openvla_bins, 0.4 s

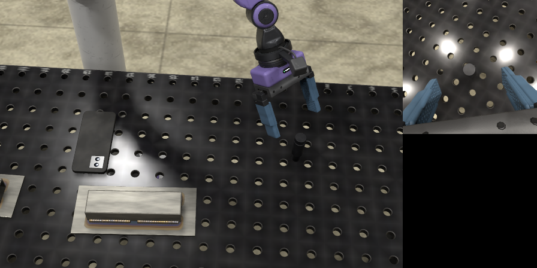R 177 -32 1116, 32 84 43, -80 48 -35, 94. Camera 993, 0 -59 -81

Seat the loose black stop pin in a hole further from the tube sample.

134 144 138 128 128 129 174
